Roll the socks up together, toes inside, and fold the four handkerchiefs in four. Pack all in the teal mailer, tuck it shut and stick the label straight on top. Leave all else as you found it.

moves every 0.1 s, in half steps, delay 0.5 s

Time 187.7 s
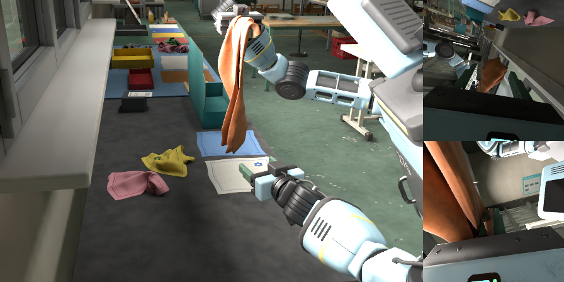C523 R528543510527509404596500527004e566591581 L531617488464504593407490465070e585611368

L510496507457516604500
L508494507459516605500e495474503
L507496504460516601500e495468503
L508498502461516599500e495468503
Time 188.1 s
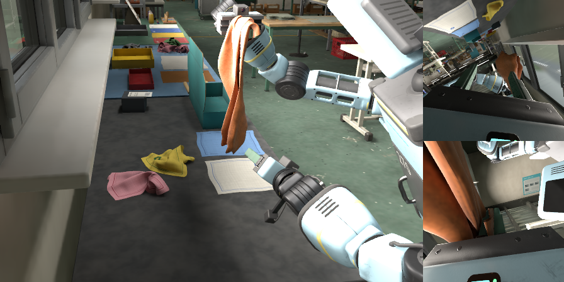C523 R528543510527509404596500527004e566591581 L533616490467507594432429481070e583606369

L508500500464516596500e498472501
L506498500465516590500e498470501
L504498499468516582500
R500502500 L502500499470516575500
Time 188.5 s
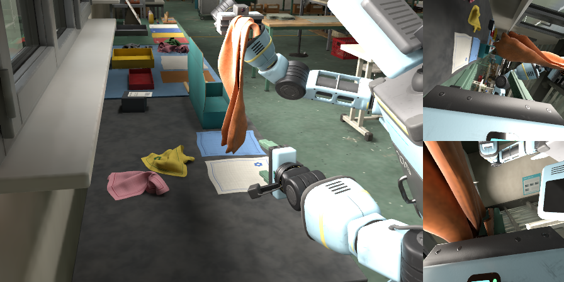C523 R528543510527509404596500527004e566591581 L535615492470512595503401514070e581599369

L502498499474514567500
L503498497479512558500
L501500496482512549500
L501498498484510539500
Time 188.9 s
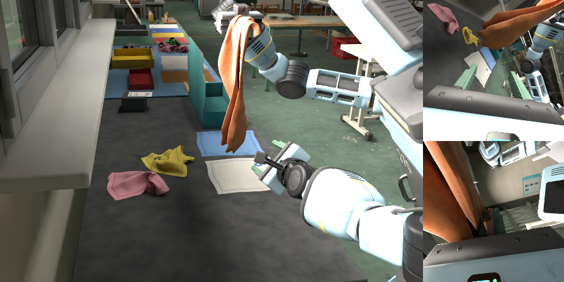C523 R528543510527509404596500527004e566590581 L536614492471518594573440534070e581591370

L500498500488506528500
L502500501493504517500
hold
hold
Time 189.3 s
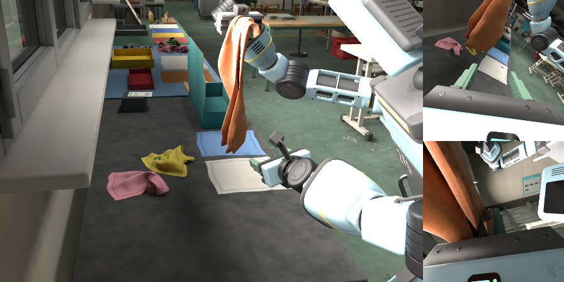C523 R528543510527509404596500527004e566590582 L537614491472521594593484532070e581586370

hold
hold
R509504505500494500500
R516508511500488500500
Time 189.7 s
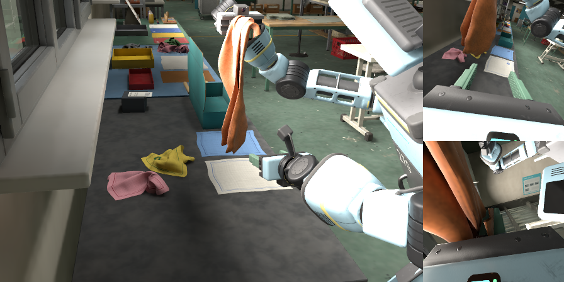C523 R528543510527509404596500527004e566590582 L537614491472522593596500529070e581585371

R519512514500484500500
R519512512500484500500
R519510512500484500500
R519510512500484500500
R519510512500486500500
R519510512500486500500
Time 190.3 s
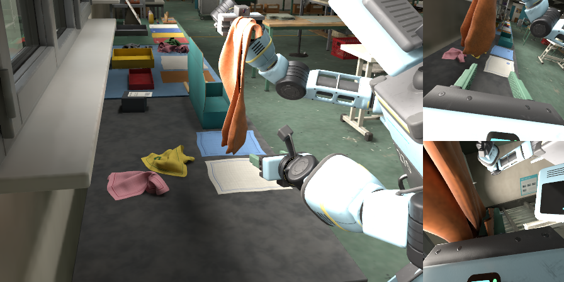C523 R529544511530509405595500531004e566591581 L537614491472522593596500529070e581585371

R519510514500484500500
R519510514500484500500
R519510512500486500500
R519512512500486500500
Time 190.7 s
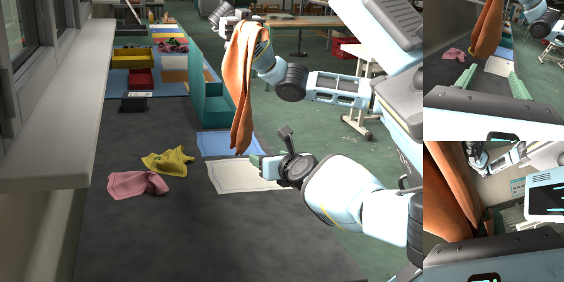C523 R534547514541509409591500542004e566592581 L537614491472522593596500529070e581585371

R519512514500484500500
R518510511500484500500
R510506507
R503502503
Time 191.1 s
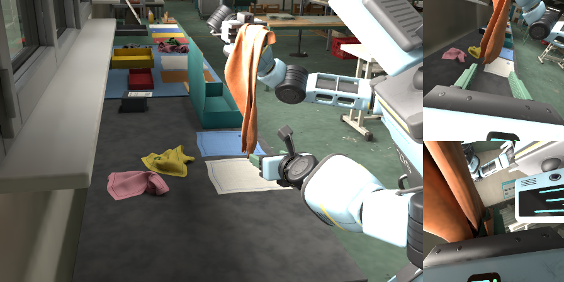C523 R538549517551509414586500551004e566594580 L537614491472522593596500529070e581585371

hold
hold
hold
hold
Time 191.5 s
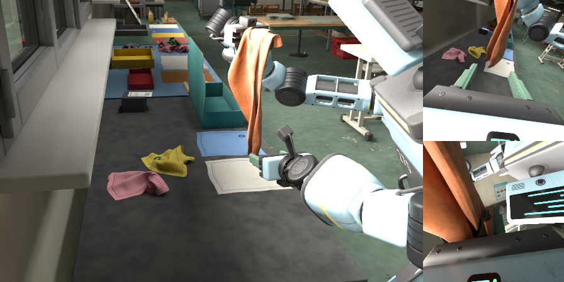C523 R542551519561509421579500561004e565596579 L537614491472522593596500529070e581585371

hold
hold
hold
hold
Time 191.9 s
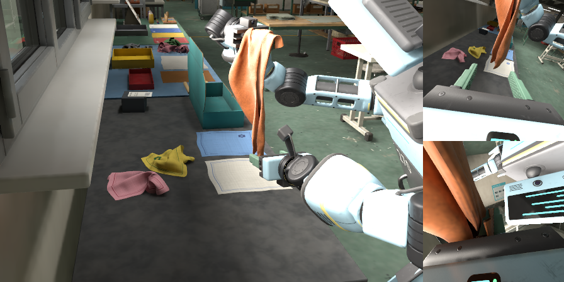C523 R542551520561509421579500561004e565596579 L537614491472522593596500529070e581585371

hold
hold
hold
hold
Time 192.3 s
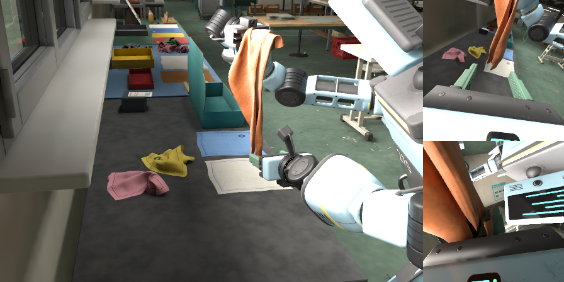C523 R542551520561509421579500561004e565596579 L537614491472522593596500529070e581585371

hold
hold
hold
hold
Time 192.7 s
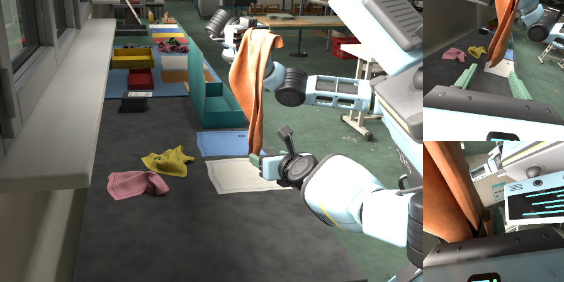C523 R542551520561509421579500561004e565596579 L537614491472522593596500529070e581585371

hold
hold
hold
hold
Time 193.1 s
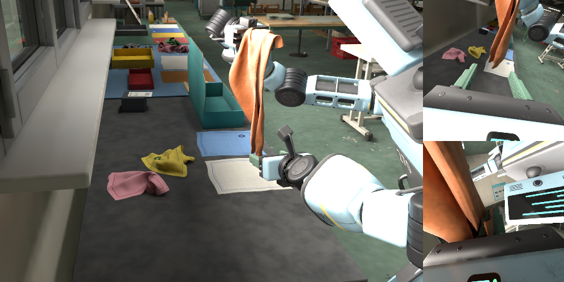C523 R542551520561509421579500561004e565596579 L537614491472522593596500529070e581585371

hold
hold
hold
hold
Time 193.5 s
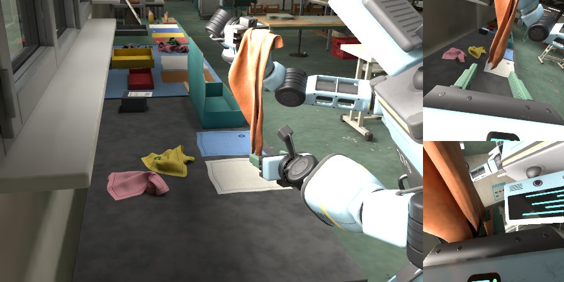C523 R542551520561509421579500561004e565596579 L537614491472522593596500529070e581585371

hold
hold
L497502510
L492504519
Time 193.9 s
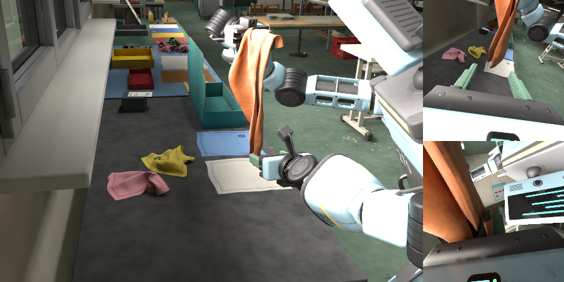C523 R542551520561509421579500561004e565596579 L537614491472522593596500529070e581585371

L491506524
L493506525
L493506523
L493506523
